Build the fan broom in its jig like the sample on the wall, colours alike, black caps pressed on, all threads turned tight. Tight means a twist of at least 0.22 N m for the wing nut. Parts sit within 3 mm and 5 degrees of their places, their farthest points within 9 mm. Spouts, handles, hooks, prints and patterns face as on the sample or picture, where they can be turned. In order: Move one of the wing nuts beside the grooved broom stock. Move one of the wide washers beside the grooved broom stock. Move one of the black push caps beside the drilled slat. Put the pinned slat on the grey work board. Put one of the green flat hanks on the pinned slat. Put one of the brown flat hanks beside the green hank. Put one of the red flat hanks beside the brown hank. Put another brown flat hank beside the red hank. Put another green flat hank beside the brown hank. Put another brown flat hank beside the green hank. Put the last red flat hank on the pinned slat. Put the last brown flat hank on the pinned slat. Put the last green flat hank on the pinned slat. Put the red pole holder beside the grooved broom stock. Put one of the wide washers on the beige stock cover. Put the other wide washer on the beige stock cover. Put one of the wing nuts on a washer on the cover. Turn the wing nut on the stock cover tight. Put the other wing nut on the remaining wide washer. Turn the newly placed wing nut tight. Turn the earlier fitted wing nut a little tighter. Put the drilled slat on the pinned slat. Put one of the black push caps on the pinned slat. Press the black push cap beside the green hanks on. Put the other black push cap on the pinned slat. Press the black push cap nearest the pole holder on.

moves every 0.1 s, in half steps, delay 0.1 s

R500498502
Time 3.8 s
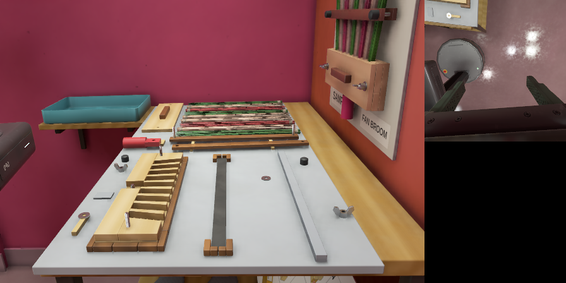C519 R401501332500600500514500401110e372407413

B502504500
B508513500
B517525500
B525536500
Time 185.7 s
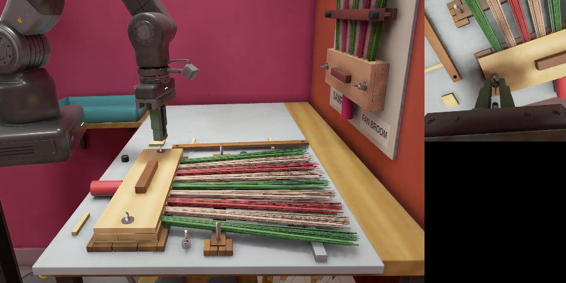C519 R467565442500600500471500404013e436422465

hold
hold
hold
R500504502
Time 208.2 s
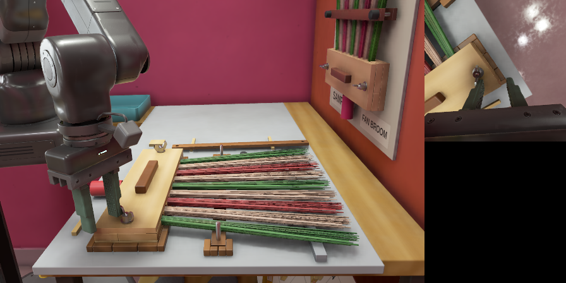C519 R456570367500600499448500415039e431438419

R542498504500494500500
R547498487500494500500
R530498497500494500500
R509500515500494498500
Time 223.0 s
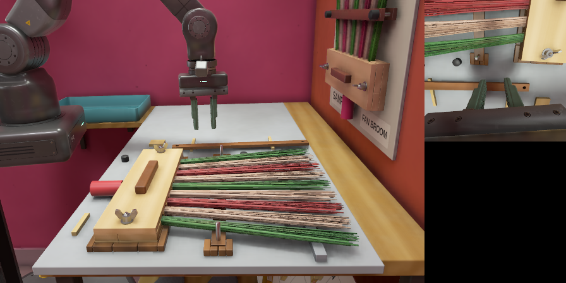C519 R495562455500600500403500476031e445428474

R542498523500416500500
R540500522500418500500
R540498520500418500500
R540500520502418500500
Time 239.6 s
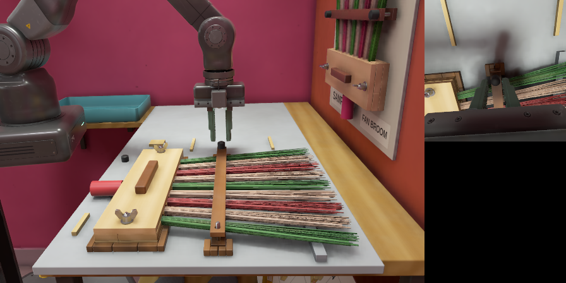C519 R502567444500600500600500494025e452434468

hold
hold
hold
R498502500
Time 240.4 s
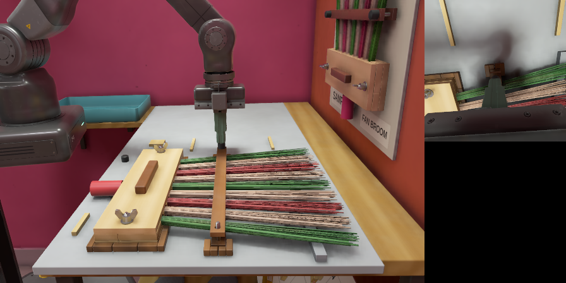C519 R503568444500600500600500494000e452435468

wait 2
R498506501
R498510501
R498512501
R498516501
R498520501
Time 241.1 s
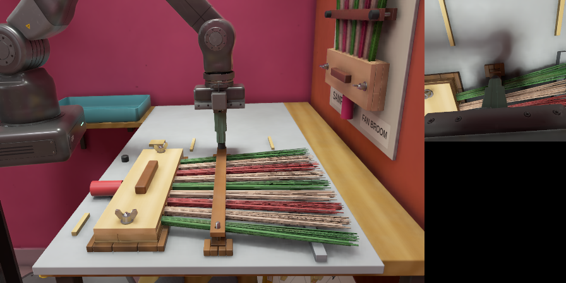C519 R503568444500600500600500494000e453435468

R498524501
R498526501
R498530501
hold
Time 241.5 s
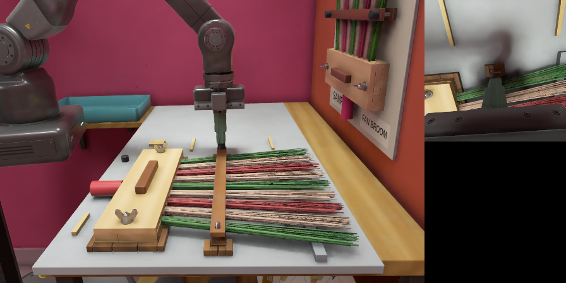C519 R502568444501600500600499494000e453435468

hold
R498508501500500502527
R491486502
R464474505
R428468509
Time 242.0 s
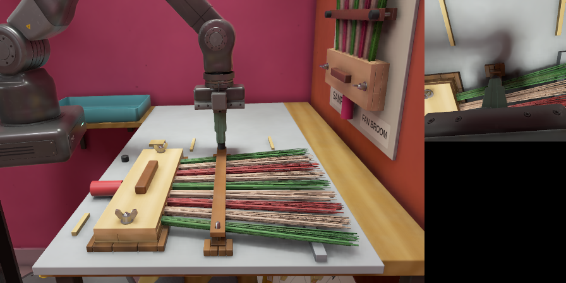C519 R502567445500600499600500494008e450432468

R404478511
R398490512
R396498511
R396500511
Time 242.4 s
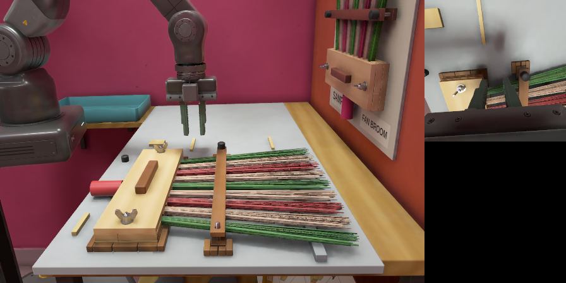C519 R482563447500600499600500494027e439424469

R394500513
R396500513
R398508512
R402516511
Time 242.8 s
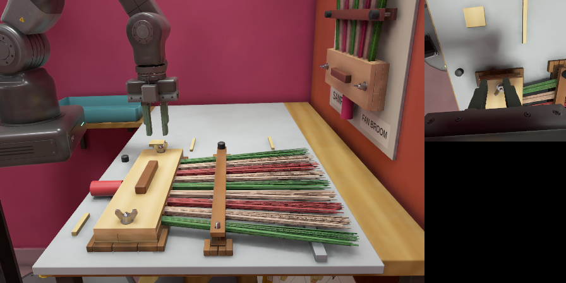C519 R460564450500600499600500494027e432419470

R419528509
R438536507
R464538505
R485532502
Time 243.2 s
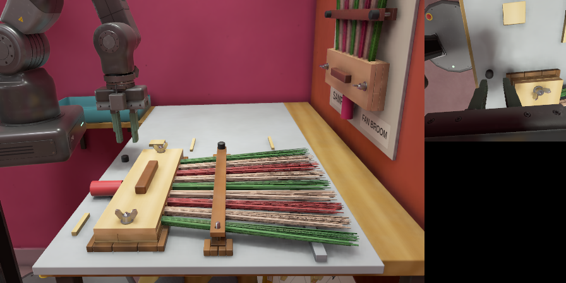C519 R444570451500600499600500494027e436422469

R496518501
hold
R498500501
hold
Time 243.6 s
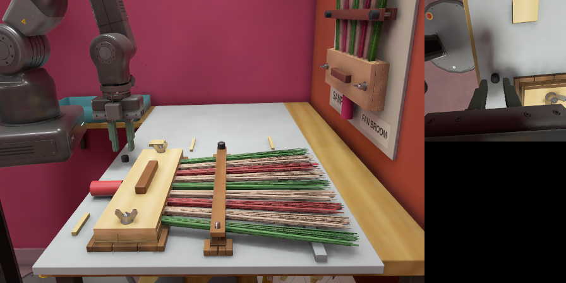C519 R443573451500600499600500494027e440424469

R500502500
R500512500
R498524500
R498528500
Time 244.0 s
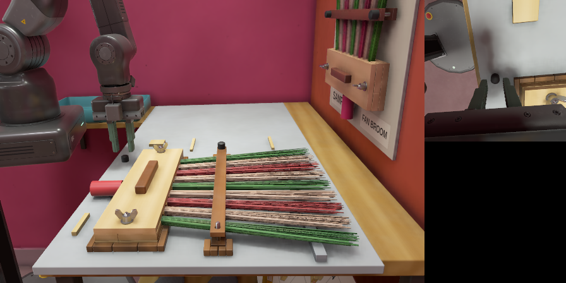C519 R443575451500600499600500494027e443427468

R498524500
R500514500
hold
hold
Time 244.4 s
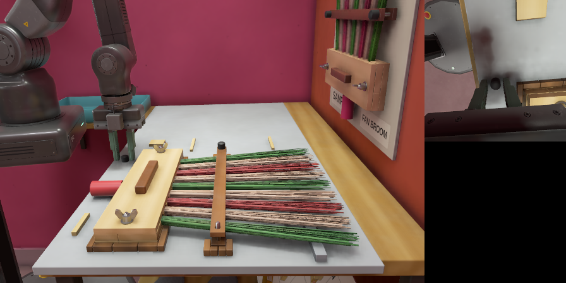C519 R443580451500600499600500494027e447430468

hold
hold
hold
R498500500
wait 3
R500500500502500500473
hold
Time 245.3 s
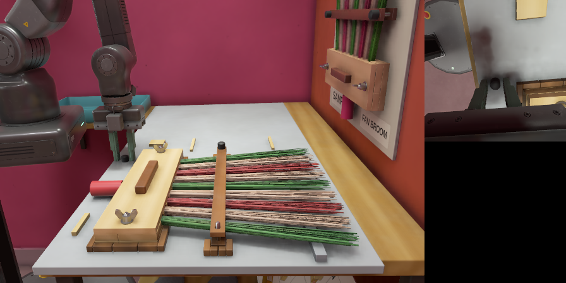C519 R443580451500600500600500494027e447430467

hold
hold
R498498500
hold
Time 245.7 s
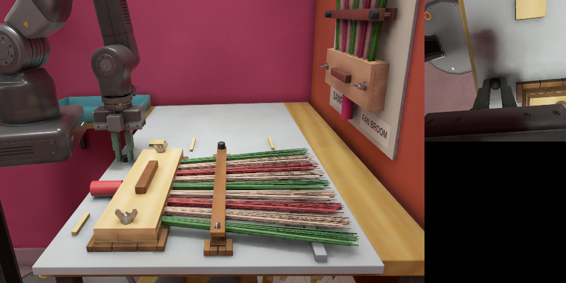C519 R443580451500600500600500494017e447430467

R498488501
R498472501
R503450495
R509430482
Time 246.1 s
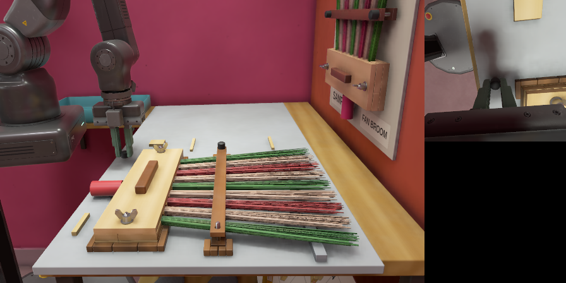C519 R444574451500600500600500494017e440424468

R525428459
R544442433
R559462412498500500500
R564482401
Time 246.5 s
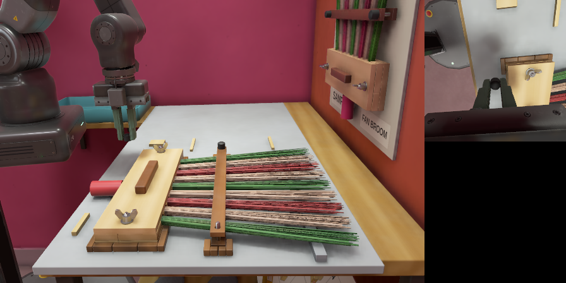C519 R452562437500600500600500494017e427417462

R565494399
R567498399
R567500399
R564500401
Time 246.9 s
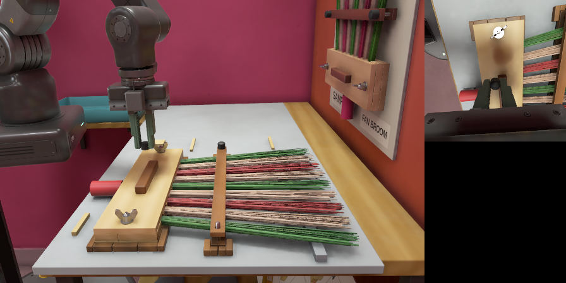C519 R466561415500600500600500494017e433423450

R564500401
R566498401
R566498401
R564498401
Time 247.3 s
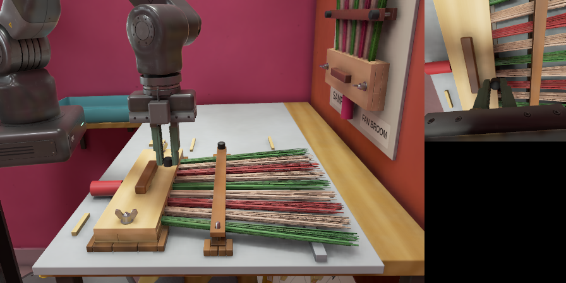C519 R480561393500600500600500494017e439432439

R564500403
R561500406
R554502415
R545504429
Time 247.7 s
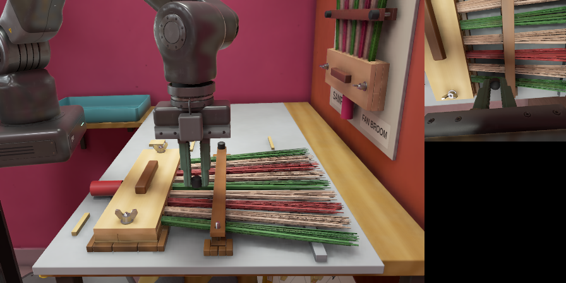C519 R493561373500600500600500494017e446445428

R534508447
R523512467
R513510483
hold
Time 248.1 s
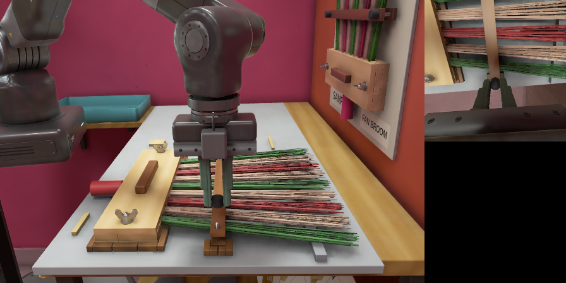C519 R499564364500600500600500494017e450453423

R498498500
hold
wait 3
R497496503
hold
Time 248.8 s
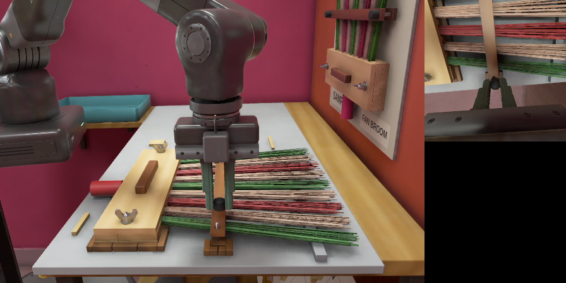C519 R499564364500600500600500494017e449453423

hold
hold
R495510495
R492522490
R494522492
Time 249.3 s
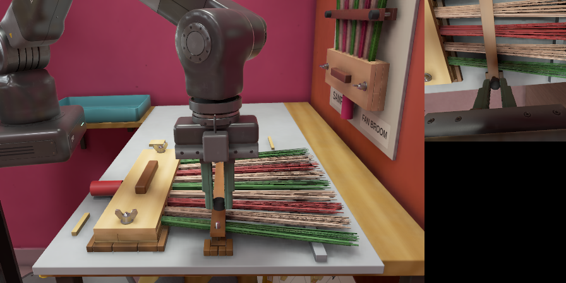C519 R499565363500600500600500494017e450454422

R497514497
R498504501
hold
hold
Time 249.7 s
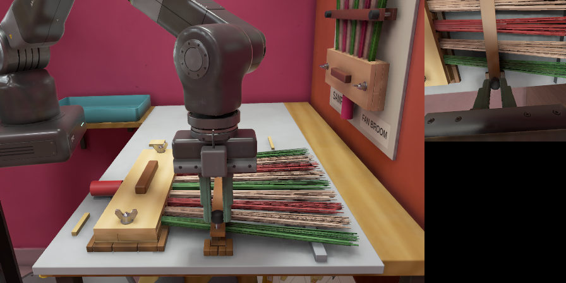C519 R498568363500600500600500494017e450455421

hold
R498504501
R498508501
R498506501
hold
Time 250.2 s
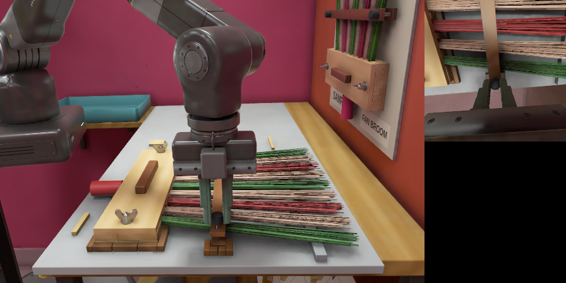C519 R498570363500600500600500494017e451456421

hold
R498502501
R498506501
hold
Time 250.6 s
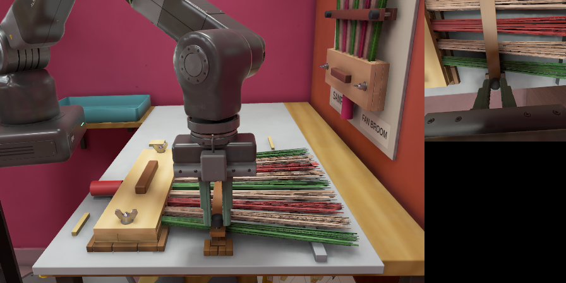C519 R498571363500600500600500494017e451456421

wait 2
R500498502500500500510
R500498502500500500508
hold
R498498501
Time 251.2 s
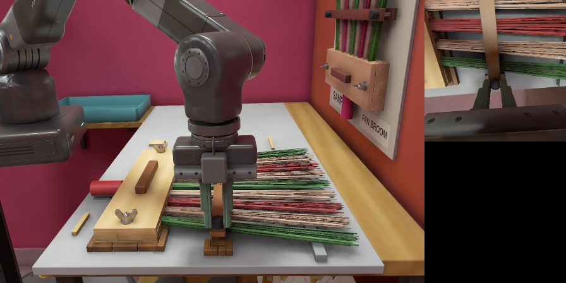C519 R498571363500600500600500494017e451457421

hold
hold
R498490501
R498476501
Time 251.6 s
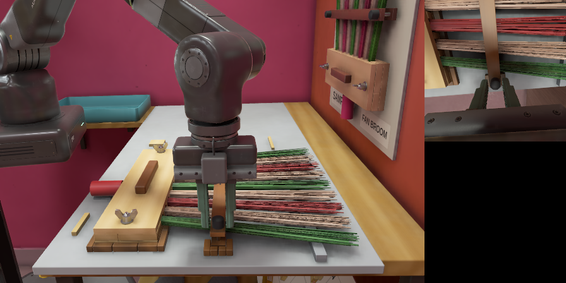C519 R498570363500600500600500494025e451456421

R499472504
R499482504
hold
hold
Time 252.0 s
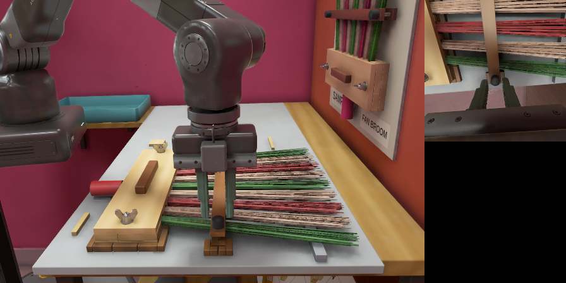C519 R498567363500600500600500494025e450454422

R498498501500500500475
R498498501
hold
hold
hold
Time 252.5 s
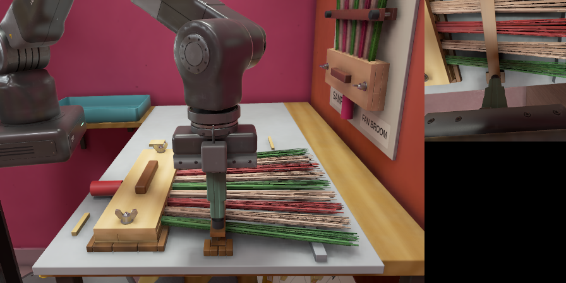C519 R498567363500600500600500494000e450454422

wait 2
R498504501
R498508501
R498506501
hold
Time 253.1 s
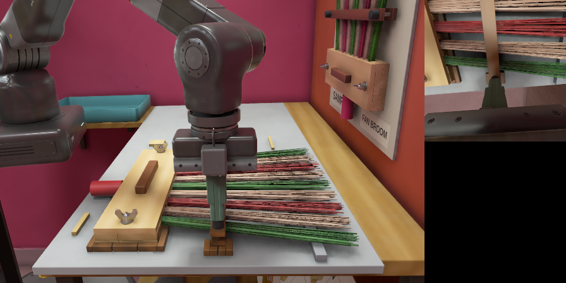C519 R498568363500600500600500494000e450455421

hold
R498506501
R498510501
R498512501
R498516501
R498520501
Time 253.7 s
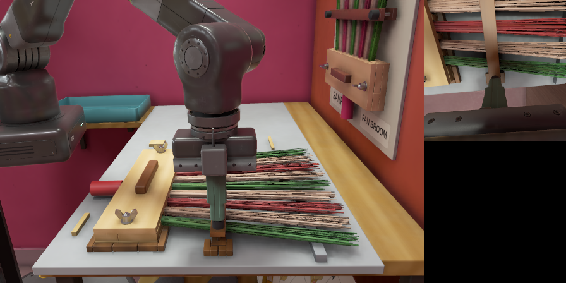C519 R498568363500600499600500494000e450455421

R498524501
R498528501
R498530501
hold
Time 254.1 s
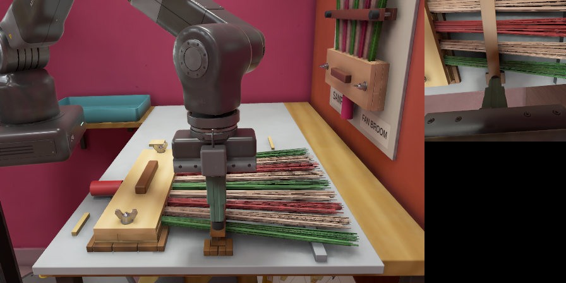C519 R498568363500600499600500494000e451456421

hold
R498508501502500500540
R498482501502500500540
R498454500500500500540
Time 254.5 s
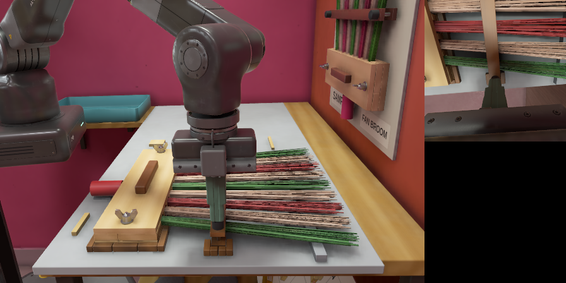C519 R498568363500600501600500494000e450455421

R495426495498500500540
R486420480500500500540
R479424460500500500540
R474434446500500500540
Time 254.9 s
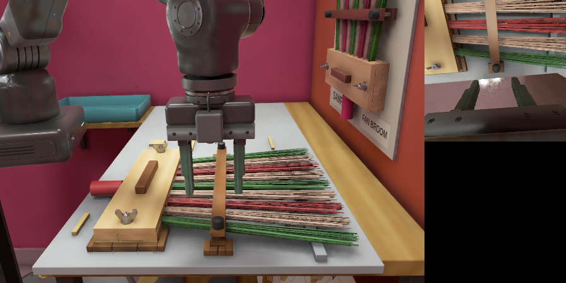C519 R496552358500600500600500494077e445449422

R473442442500500500533
R474454448
R478464455
R484474467
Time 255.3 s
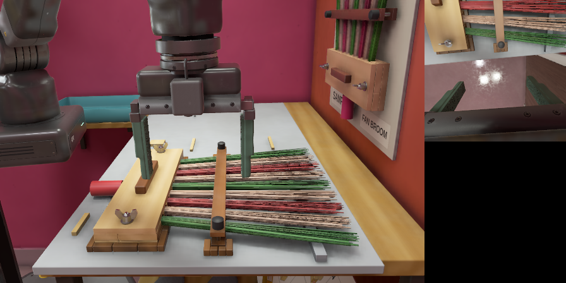C519 R491542347500600500600500494110e441449417

R487482478
R492490490
hold
hold
